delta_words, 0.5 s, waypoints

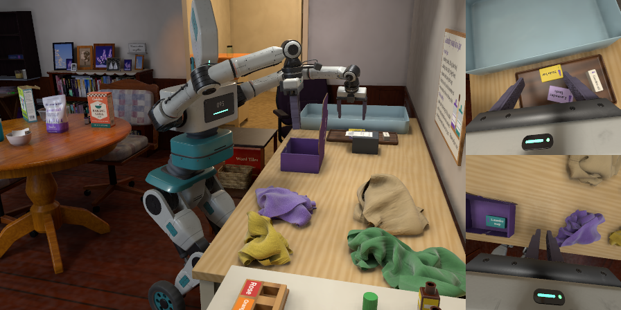R 210 377 1466, 9 100 -3, -29 0 -96, 16. L 573 503 2103, 16 88 45, 93 2 -37, 104. Base. Camera 609, -1 31 95, 100 3 0

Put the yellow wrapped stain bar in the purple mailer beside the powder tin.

R right 0 tipaway 0 L right 33 down 1 away 18 tipaway 1 ccw 6 tipright 1 B500500500
